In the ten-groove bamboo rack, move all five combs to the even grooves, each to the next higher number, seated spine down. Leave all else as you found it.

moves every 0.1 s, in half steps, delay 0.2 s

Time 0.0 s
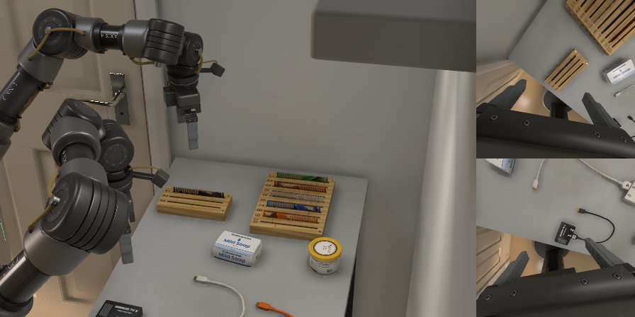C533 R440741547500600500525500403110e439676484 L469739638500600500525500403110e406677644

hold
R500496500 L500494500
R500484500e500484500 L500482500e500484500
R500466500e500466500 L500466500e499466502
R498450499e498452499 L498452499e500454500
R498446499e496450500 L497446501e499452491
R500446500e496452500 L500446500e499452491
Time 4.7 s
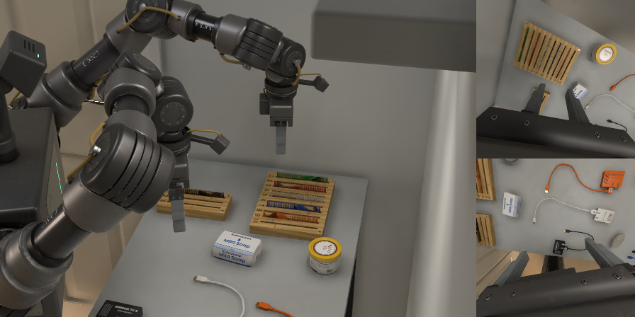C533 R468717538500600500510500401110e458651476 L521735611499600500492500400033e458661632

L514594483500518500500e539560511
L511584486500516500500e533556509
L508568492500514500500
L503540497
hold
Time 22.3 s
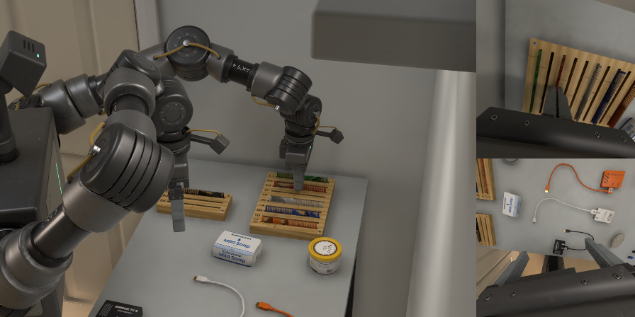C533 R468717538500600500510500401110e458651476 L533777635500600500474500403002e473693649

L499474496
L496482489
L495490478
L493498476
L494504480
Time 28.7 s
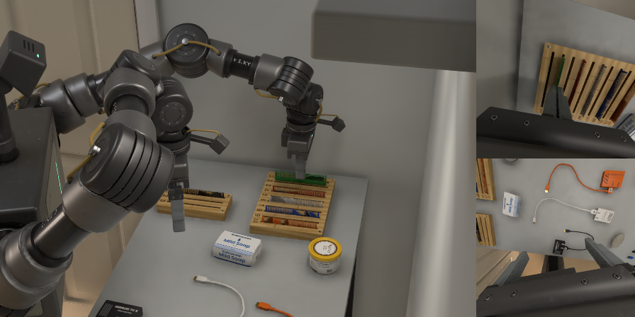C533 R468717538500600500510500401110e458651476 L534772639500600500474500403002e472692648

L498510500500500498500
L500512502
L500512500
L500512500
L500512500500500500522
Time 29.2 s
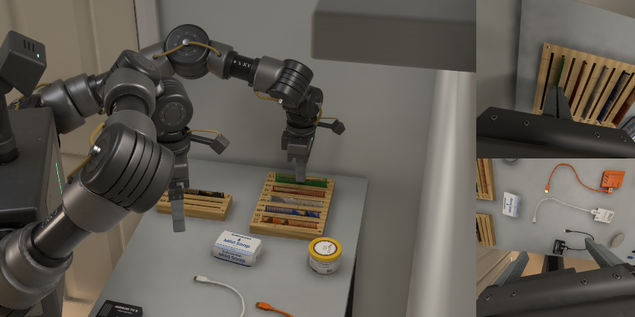C533 R468717538500600500510500401110e458651476 L534775640501600500474500403002e472693650

L500510500
hold
hold
hold
hold
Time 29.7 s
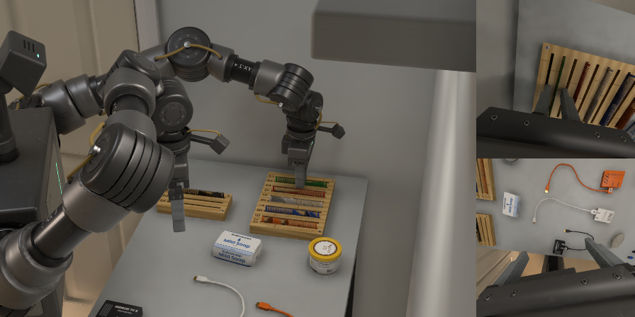C533 R468717538500600500510500401110e458651476 L534777639501600500474500403024e473694650

L498480500
L498456500
L496422491
L495402478500500500540
L491400465500500500540
L488418461502500500540
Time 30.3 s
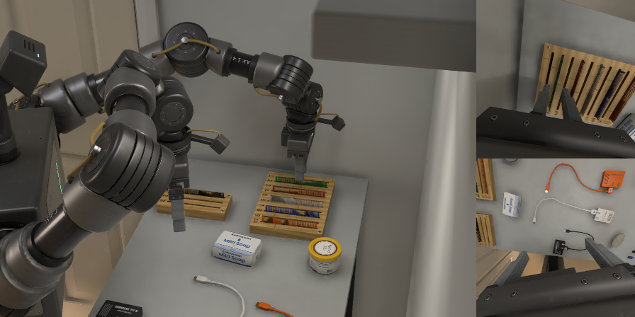C533 R468717538500600500510500401110e458651476 L534766638501600500474500403024e471687647

L492452472502500502540e488468469
L496482489500500502540
L500500500500500502540
L502502502500500500540
L500502502500500500528
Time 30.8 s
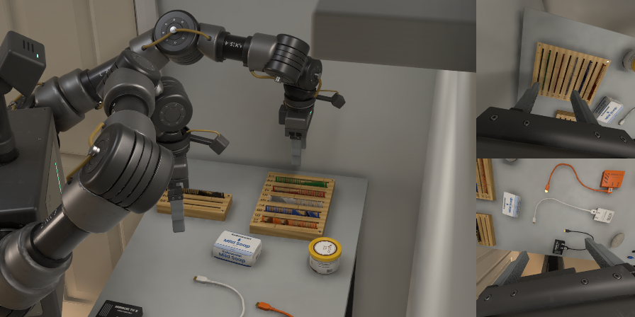C533 R468717538500600500510500401110e458651476 L532752632500600500474500403075e469680641

hold
hold
hold
L500500500
hold
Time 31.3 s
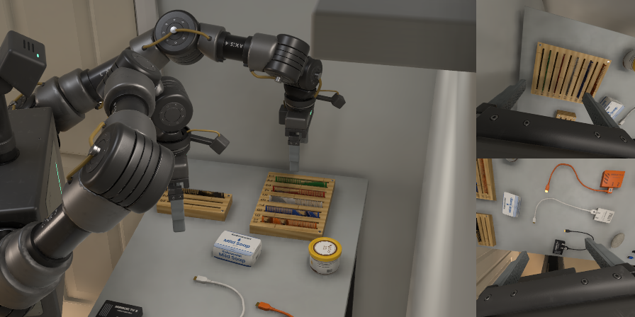C533 R468717538500600500510500401110e458651476 L532752632500600500474500403110e469680641

hold
hold
hold
hold
hold
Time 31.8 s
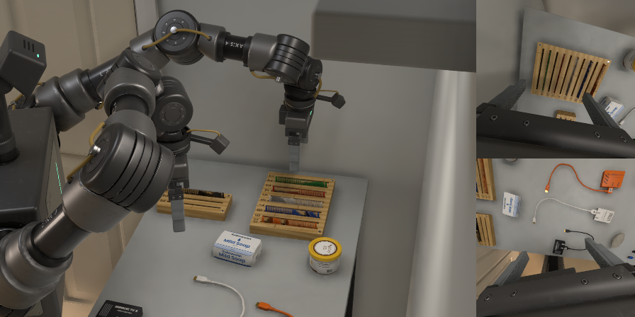C533 R468717538500600500510500401110e458651476 L532752632500600500474500403110e469680641

hold
hold
hold
hold
hold
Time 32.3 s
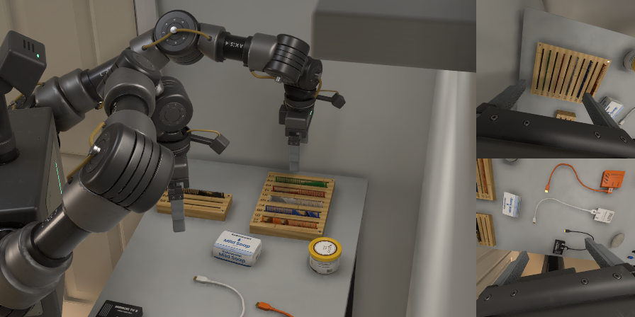C533 R468717538500600500510500401110e458651476 L532752632500600500474500403110e469680641

done
